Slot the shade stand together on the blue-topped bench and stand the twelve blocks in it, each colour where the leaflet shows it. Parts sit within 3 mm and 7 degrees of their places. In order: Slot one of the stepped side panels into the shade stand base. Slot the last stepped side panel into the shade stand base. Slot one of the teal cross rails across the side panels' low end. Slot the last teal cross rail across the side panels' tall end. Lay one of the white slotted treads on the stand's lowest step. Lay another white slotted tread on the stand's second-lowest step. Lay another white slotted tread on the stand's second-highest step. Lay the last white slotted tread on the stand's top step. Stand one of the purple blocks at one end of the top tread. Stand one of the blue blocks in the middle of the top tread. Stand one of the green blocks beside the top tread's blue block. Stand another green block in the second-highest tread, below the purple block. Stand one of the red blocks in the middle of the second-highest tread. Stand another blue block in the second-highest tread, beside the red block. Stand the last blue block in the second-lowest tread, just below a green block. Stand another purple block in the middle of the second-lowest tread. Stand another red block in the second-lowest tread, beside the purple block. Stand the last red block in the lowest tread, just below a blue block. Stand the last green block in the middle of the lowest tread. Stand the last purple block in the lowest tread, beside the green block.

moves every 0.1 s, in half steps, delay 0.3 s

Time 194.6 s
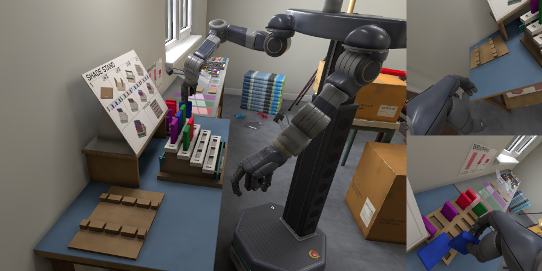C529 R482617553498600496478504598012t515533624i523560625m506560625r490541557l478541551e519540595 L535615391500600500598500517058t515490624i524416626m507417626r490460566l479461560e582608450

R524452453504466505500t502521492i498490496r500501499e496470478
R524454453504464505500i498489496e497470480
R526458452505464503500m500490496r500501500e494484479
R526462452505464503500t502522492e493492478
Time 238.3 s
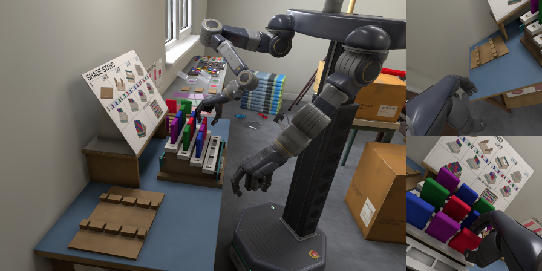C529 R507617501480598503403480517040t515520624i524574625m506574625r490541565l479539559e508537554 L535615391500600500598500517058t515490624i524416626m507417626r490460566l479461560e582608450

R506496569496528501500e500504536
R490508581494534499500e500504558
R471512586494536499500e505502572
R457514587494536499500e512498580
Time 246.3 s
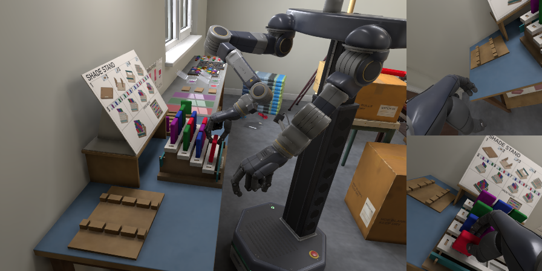C529 R514620465480597486403482515012t515533624i524559625m506559625r490543556l478541551e514540526 L535615391500600500598500517058t515490624i524416626m507417626r490460566l479461560e582608451

R500500503499500498500
R496504501498502497500
R494508502496502495500
R497510502t502518494
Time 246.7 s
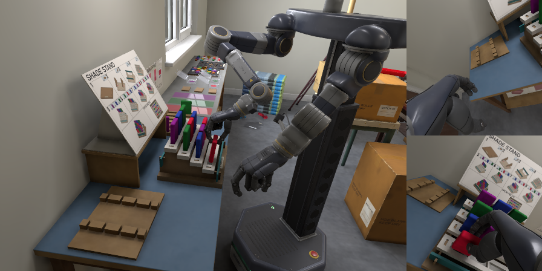C529 R514620465480597486403482515012t515532624i524559625m506560625r490543556l478541551e514540526 L535615391500600500598500517058t515490624i524416626m507417626r490460566l479461560e582608451

R501510502
R501510502
R501510502
R501508502
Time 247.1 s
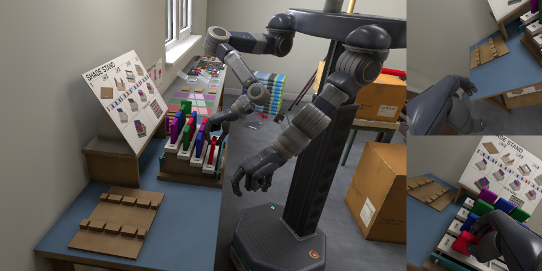C529 R513622465483597485402485517012t515532624i524559625m506559625r490543556l478541551e513542528 L535615391500600500598500517058t515490624i524416626m507417626r490460566l479461560e582608451

R501506502
hold
hold
Rt501514496i499494498m500493497
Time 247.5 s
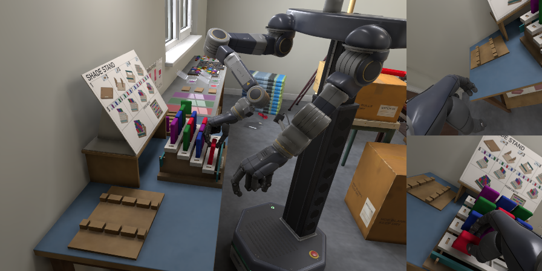C529 R513624465483597485402485517012t515532624i524559625m506559625r490543556l478541551e513543527 L535615391500600500598500517058t515490624i524416626m507417626r490460566l479461560e582608451

Rt500505499i499498499m500498499
Rt500499500i500501500m500501500
Rt500498500i500502500m500502500
Rt500497500i500503500m500503500
Rt500496500i500504500m500504500
Rt500489500i500512500m500512500r500498503l500499501
Rt500491500m500511500r500497504l501498505
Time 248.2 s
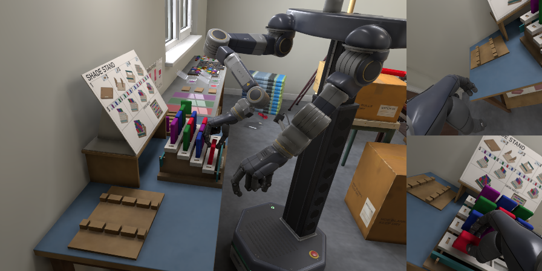C529 R513624465483597485402485517016t515530624i524561625m506561625r490543556l478541551e513544527 L535615391500600500598500517058t515490624i524416626m507417626r490460566l479461560e582608451

Ri500508500r500499505l500499504
Rr500499503l500499503
Rr500500502l500500502
Rr500500502
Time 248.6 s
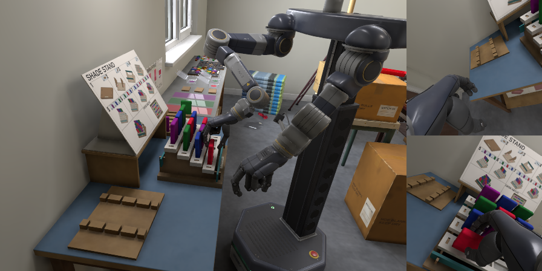C529 R513625465483597485402485517035t515521624i524571625m506571625r490541558l478540553e513544527 L535615391500600500598500517058t515490624i524416626m507417626r490460566l479461560e582608451

R501498502500500503500r500500502l501500502
R504498502501500507500r500500502
R507496502501500512500r500500502l500500502e512494476
R508480501502500516500r500500502l500500502
R510462503501502514500r500500502
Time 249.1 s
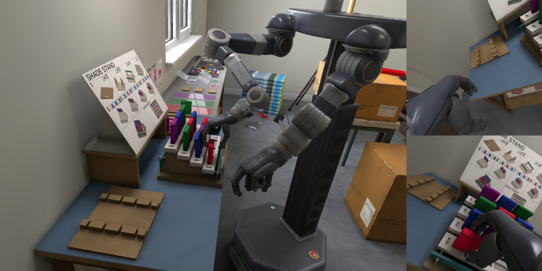C529 R512624465482597485403484517040t515519624i524574625m506574625r490541563l478540557e513544527 L535615391500600500598500517058t515490624i524416626m507417626r490460566l479461560e582608451

R513454523501508507500
R516454546500514503500
R514460573497522500500e486482534
R507466593498528497500e483482546
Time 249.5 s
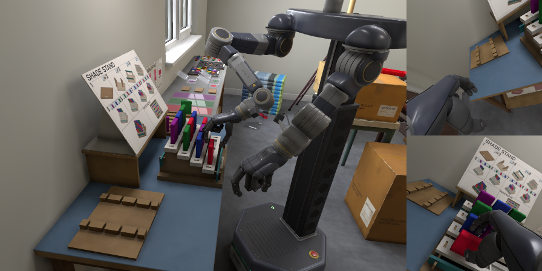C529 R514620465472595486405475517040t515519624i524574625m506574625r490540565l478539559e515541523 L535616391500600500598500517058t515490624i524416626m507417626r490460566l479461560e582608451

R496474602498532497500e478486560
R486482605498532497500e479490570
R477488604498530497500e480492582
R473492602498530497500e483492589
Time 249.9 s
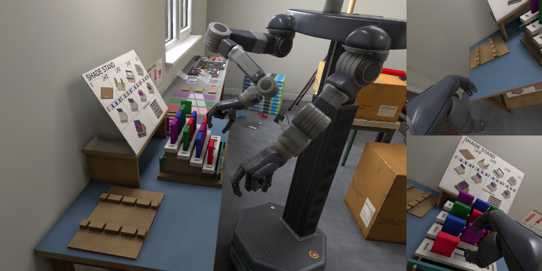C529 R516611479470595489408475532040t515519624i524574625m506574625r490541566l478539560e513537530 L535616391500600500598500517058t515490624i524416626m507417626r490460566l479461560e582608450

R470498602498530497500e492492587
R470502602498530497500e497490591
R470508602498530497500e502494597
R469512600498530497500e510494594
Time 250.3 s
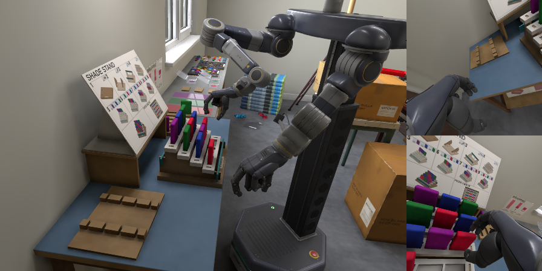C529 R512608502471595494418478553040t515519624i524574625m506574625r490541566l478539560e509535547 L535616391500600500598500517058t515490624i524416626m507417626r490460566l479461560e582608451

R469514600499530498500e516494589
R471516599498530497500e524492586
R472520598498530497500e528494585
R471520599498530497500e534496583
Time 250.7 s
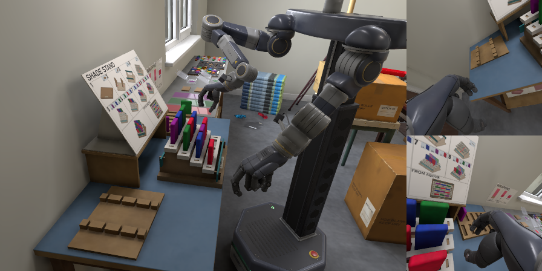C529 R506610522472596497429481568040t515519624i524574625m506574625r490541566l478539560e510533568 L535615391500600500598500517058t515490624i524416626m507417626r490460566l479461560e582608451

R470520597498532497500e536494579
R470518597498532497500e539494569
R470520597499530498500e541510569
R470520597497530500500e546526568
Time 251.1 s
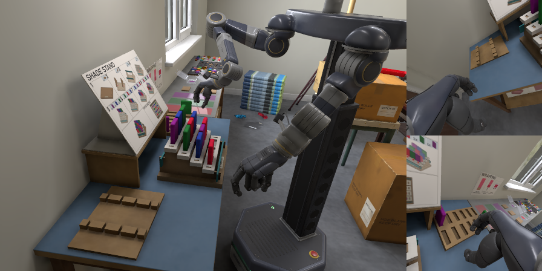C529 R498615547475597502449485585040t515519624i524574625m506574625r490541566l478539560e516532588 L535615391500600500598500517058t515490624i524416626m507417626r490460566l479461560e582608450

R470520597496530498500e550534567
R470520597498528497500e550534560
R470520597498528497500e540524542
R470522595498530497500e529516528
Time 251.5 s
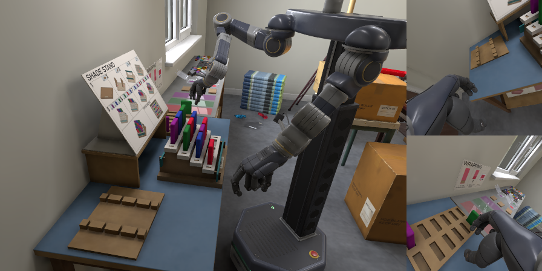C529 R491619569477597506470488595040t515519624i524574625m506574625r490541566l478539560e526534604 L535615391500600500598500517058t515490624i524416626m507417626r490460566l479461560e582608450

R469524593499530498500e519514518
R472526588499526498500e511514511
R481526566499520498500
R489526541498512501500
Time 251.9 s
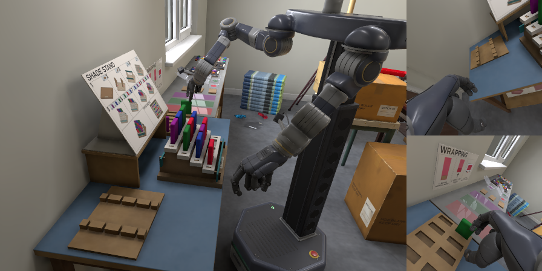C529 R485625591482598508492491599040t515519624i524574625m506574625r490541566l478539560e536539614 L535615391500600500598500517058t515490624i524416626m507417626r490460566l479461560e582608450

R496514518500506500500
hold
R502498496501500502500
hold
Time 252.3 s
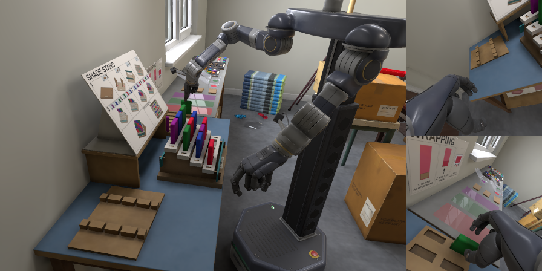C529 R480631606484598509507492599040t515519624i524574625m506574625r490541566l478539560e538543616 L535615391500600500598500517058t515490624i524416626m507417626r490460566l479461560e582608451

hold
hold
hold
R503496498
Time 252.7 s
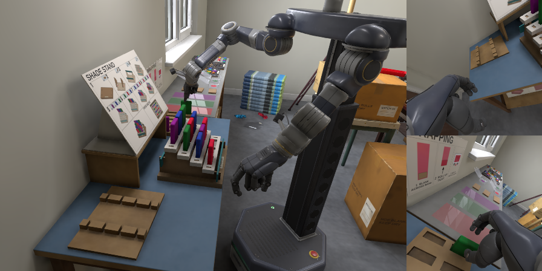C529 R479631606484598509508492599040t515519624i524574625m506574625r490541566l478539560e538544616 L535615391500600500598500517058t515490624i524416626m507417626r490460566l479461560e582608451

R503496495
hold
hold
hold
R504506502t500508500i500493500m500492500
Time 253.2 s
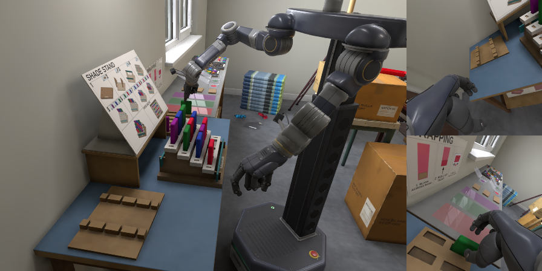C529 R480631606484598509508492599040t515519624i524574625m506574625r490541566l478539560e538544616 L535615391500600500598500517058t515490624i524416626m507417626r490460566l479461560e582608451

R507516502t500512500i500489500m500488500
R507524502t500511500i500489500m500488500
R504526502t500509500i500496500m500495500e499526498
R503522500500500500500t500503500i500496500m500496500e504530502
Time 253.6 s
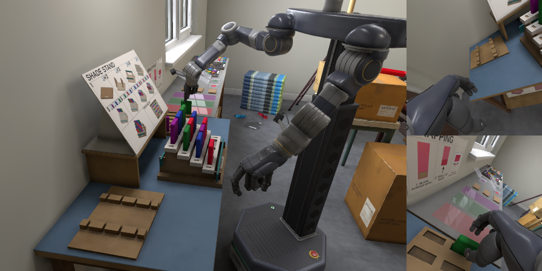C529 R480632606484598509508492599032t515523624i524570625m506570625r490541566l478539560e538544616 L535615391500600500598500517058t515490624i524416626m507417626r490460566l479461560e582608451

R503514498t500498500i499500500m500499500e508530504
R502506499t501513495i498493498m500491496r500500499l501500499e504514502
Rt503528488i497487495m499486493r500500497l501500497
Rt504533485i498484494m499484492
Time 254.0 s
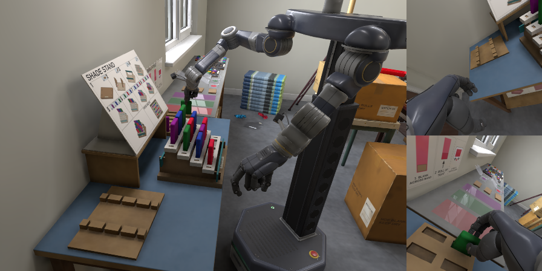C529 R480637606484598509508492599016t515532625i524563625m506562626r490541566l478539560e538549616 L535615391500600500598500517058t515490624i524416626m507417626r490460566l479461560e582608450

R502494499t504531486r500500497l501500497
R502482499i498484494m500483492r500500497l500500498
R505466496t503529486m500484492l500500498
R512460480498496501500t503527488i498486495m500485493r500500497l500500498
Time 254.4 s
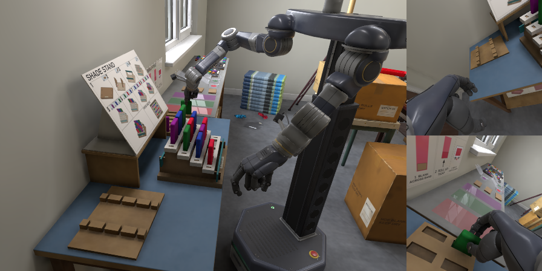C529 R480638606484598509508492599011t515534623i523560625m505560625r490540563l479539557e539551616 L535615391500600500598500517058t515490624i524416626m507417626r490460566l479461560e582608451

R522462457500490500500t502524490i498488496m499487494l500501498
R531468430501484502500t502522491i498489496m499488494r500501497l500501498e489484493
R538474409501478502500t502520493i498490497m498489495l500501498e478484484
R539476401501476502500t501517494i499491497m499490496r500501498l500501498e469492476
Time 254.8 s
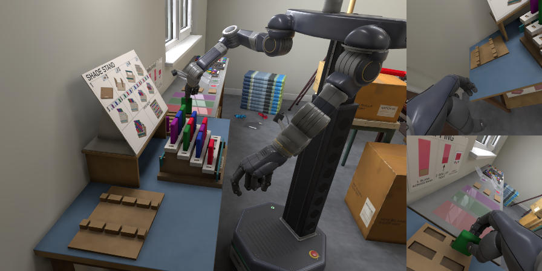C529 R481633604484598508507493599011t515534623i523560625m507560625r490540560l479540555e540548617 L535615391500600500598500517058t515490624i524416626m507417626r490460566l479461560e582608451

R541476400501476502500t501516494i499492497e464500470
R539476401500476500500t501516495m499491496r499501499l500501499e460506462
R539474401500476500500t501515495i499493497e457506458
R539472401501476502500t502518494i499492497m499490496r499501499e447496445
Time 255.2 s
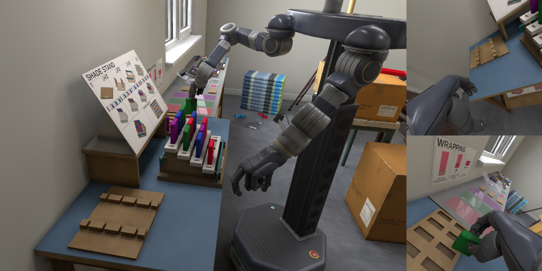C529 R489626583481598507489491599012t515533624i523560625m507560625r490541557l478541552e536545614 L535615391500600500598500517058t515490624i524416626m507417626r490460566l479461560e582608451

R540472402501476502500t502520493r500501499e445496433
R543470403502476499500t502522492i498490497m500489495e449502431
R547470405502474499500e453510427
R550470408501474502500e454504419
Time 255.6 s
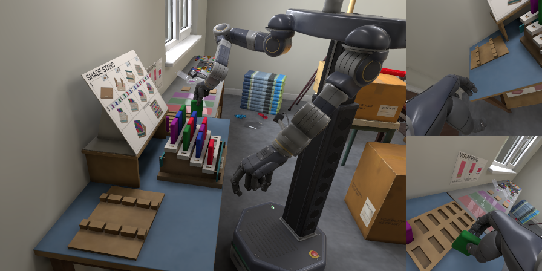C529 R497620561479598504471490595012t515533624i523560625m506559625r490542556l478542551e526545605 L535615391500600500598500517058t515490624i524416626m507417626r490460566l479461560e582608451

R554470410501474502500t502521493e455478400 Le500498500
R555472411501472502500t501520493i499491497m499490495e461468391
R554474410501470502500t501519493e472486390
R549482411501466502500t501517494i499492497m499491496e482496395
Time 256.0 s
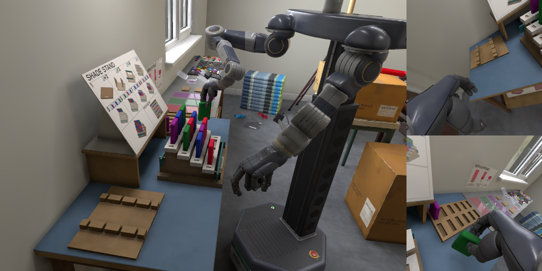C529 R507614540478598501454489588012t515533624i523560625m507560625r490543556l478542551e515546588 L535615391500600500598500517058t515490624i524416626m507417626r490460566l479461560e582608450

R542492414501464502500e489492402
R534502420501462502500t501516494m500492496e498496413
R525508428501462502500i499493497e503496429
R514512433501462502500
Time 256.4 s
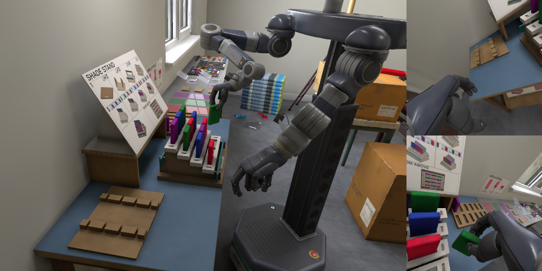C529 R518609520477597497434487574012t515533624i523560625m506560625r490543556l478542551e508542564 L535615391500600500598500517058t515490624i524416626m507417626r490460566l479461560e582608451

R505516435501462502500t501519493i499491497m499490496
R500518434501464502500t502522492i499490497m499488495
R494516434501464502500t502524490i499489496m499488494e505484471
R487514434501462502500i498488496m499487494
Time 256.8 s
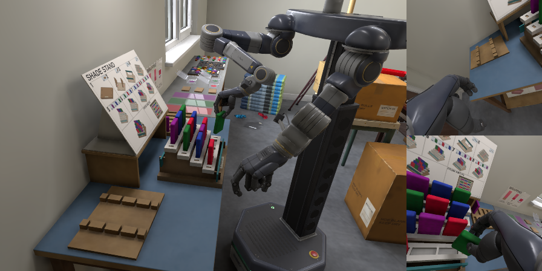C529 R522612503477597492416485551012t515533624i523560624m507560625r490543556l478542551e508541547 L535615391500600500598500517058t515490624i524416626m507417626r490460566l479461560e582608450

R482514435501464502500t502523491i498489496
R482516451501474502500
R484516470498484501500t501522492m500488495
R490510487498492501500t501521492i499490496m500489495
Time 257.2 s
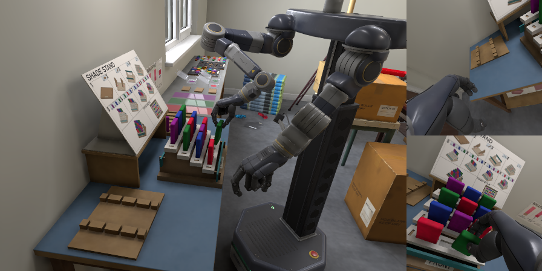C529 R519616488479597488405483526011t515533623i523560625m506559625r490543556l478542551e510539540 L535615391500600500598500517058t515490624i524416626m507417626r490460566l479461560e582608451

R496502498t501520493i499490497
Rt501519494i499491497m499490495
Rt501518494i498492497
Rt501517495m499491496
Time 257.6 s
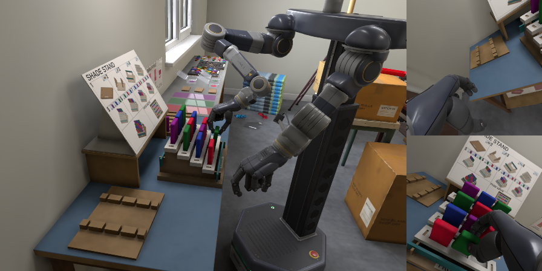C529 R516618482480597486403482515012t515533624i524560625m507560625r490543556l478542551e510540538 L535616391500600500598500517058t515490624i524416626m507417626r490460566l479461560e582608451

Rt501516495i499493498
R501500504
hold
Rt501516495i499494498m500492497
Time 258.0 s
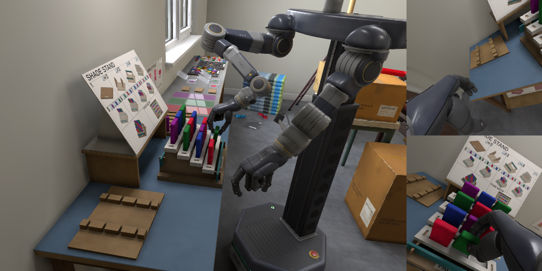C529 R516618482480597486403482515012t515532624i523559625m506559625r490543556l478542551e510540538 L535615391500600500598500517058t515490624i524416626m507417626r490460566l479461560e582608451

Rt501515495
Rt501514495m500493497
Rt501513496i499495498
R501500502499500498500
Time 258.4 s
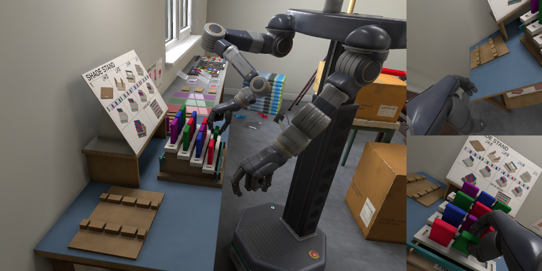C529 R516619482480597486403482515012t515532624i524559625m506559625r490543556l478542551e510540539 L535615391500600500598500517058t515490624i524416626m507417626r490460566l479461560e582608451

R500504503499502496500t501515495i499494498m499492496
R500508503501502494500t501516495
R498508501501502494500t501517494i498493498m499491496e498500507
R498508501499504496500t501518494e498498504
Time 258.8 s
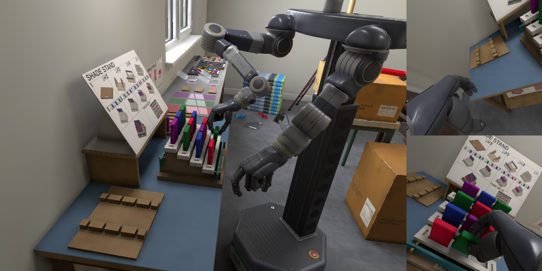C529 R516619482480597485403483515012t515532624i524560625m507560625r490543556l478542551e510540539 L535615391500600500598500517058t515490624i524416626m507417626r490460566l479461560e582608451

R498508501i499492497
R501510502i499492497
R501510502
R501510502
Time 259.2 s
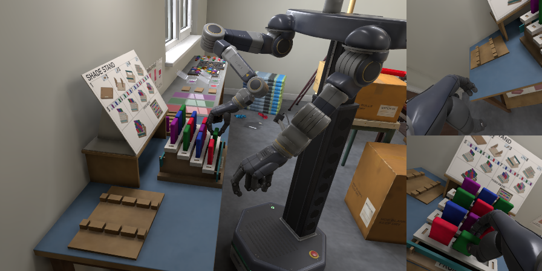C529 R515621482484598486403487518012t515533624i523560625m506559625r490543556l478542551e510540540 L535615391500600500598500517058t515490624i524416626m507417626r490460566l479461560e582608451

R501510502
R501506502
hold
hold
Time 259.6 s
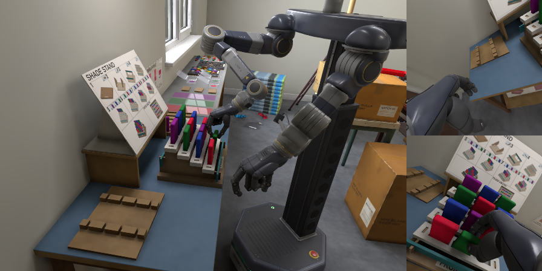C529 R515623482484598486403487518012t515533624i523559625m506559625r490543556l478542551e510542540 L535615391500600500598500517058t515490624i524416626m507417626r490460566l479461560e582608451

Rt502519494
Re496534521 Le500500497
Re494574541
R501500502e499588544
Rt502517494e506588541
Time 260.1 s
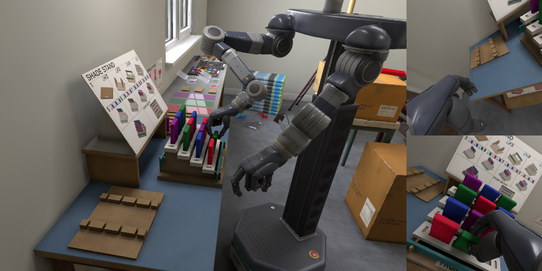C529 R515624482484598486403487518012t515533624i523559625m506559625r490543556l478542551e510543539 L535615391500600500598500517058t515490624i524416626m507417626r490460566l479461560e582608451

Re514588537
R501500502500500500500t502516495i499493498m500492497e521588534
Re529586531
Re535584526
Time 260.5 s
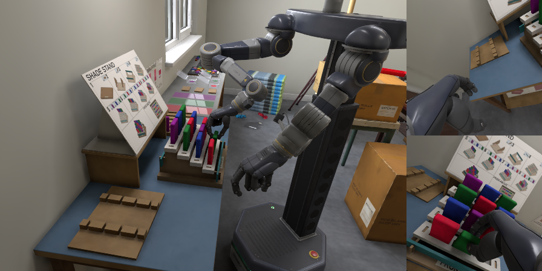C529 R515624482484598486402487518012t515533624i523560625m506559625r490543556l478542551e510560548 L535615391500600500598500517058t515490624i524416626m507417626r490460566l479461560e582608450

Rt501515495e540580522
Rt501514496i499494498e546578517
Rt501513496e552574515
Rm499493497e556570510
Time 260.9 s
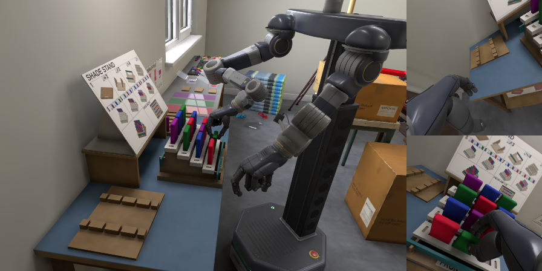C529 R515624482485598486402487518012t515533624i524560625m506560626r490543556l478542551e516579554 L535615391500600500598500517058t515490624i524416626m507417626r490460566l479461560e582608450

Re561566506
Rm500493497e562562502
Re566556500
R503498500e569550494
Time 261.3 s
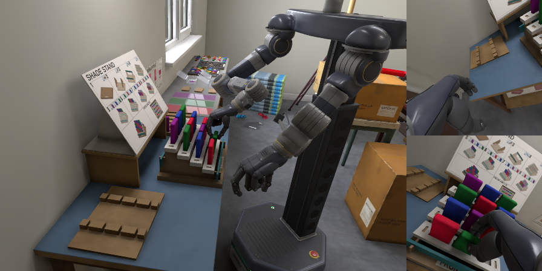C529 R515624482485598486402487518012t515532624i524560625m506560625r490543556l478542551e527595557 L535615391500600500598500517058t515490624i524416626m507417626r490460566l479461560e582608450

Re563542494
R501500502
R501500502
hold
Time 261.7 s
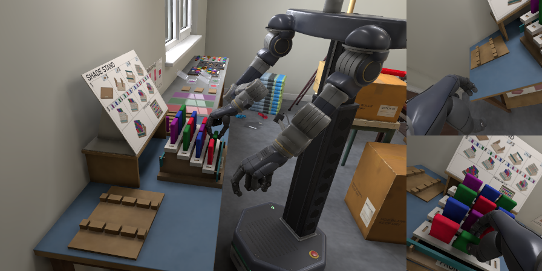C529 R515624482485598486402487518012t515532624i523560625m507560625r490543556l478542551e542608557 L535615391500600500598500517058t515490624i524416626m507417626r490460566l479461560e582608450

hold
Rt501507498i500497499m500496498
Rt500501500i500499500m500499500
R504498502501500507500t500499500i500501500m500501500
R506494501503500513500t500498500i500503500m500503500
R507478499502500516500t500497500i500504500m500504500
